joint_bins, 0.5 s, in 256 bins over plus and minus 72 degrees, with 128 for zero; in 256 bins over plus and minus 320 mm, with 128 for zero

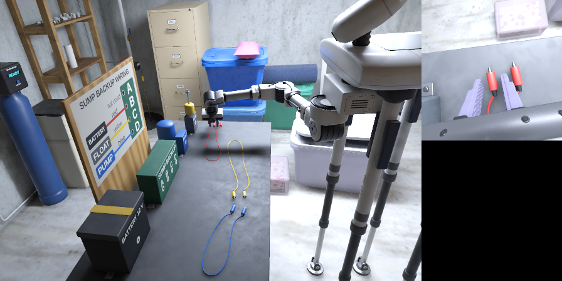R joints 81 92 -94 83 -116 89 -84, 686 -479 15, -2 -47 -88, -100 4 0, 30. Torso joints 598. Base. Camera 618 986 776, 5 -86 -51, -100 -2 -7

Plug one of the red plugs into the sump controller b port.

128 128 128 128 128 128 128 0 128 128 128 128
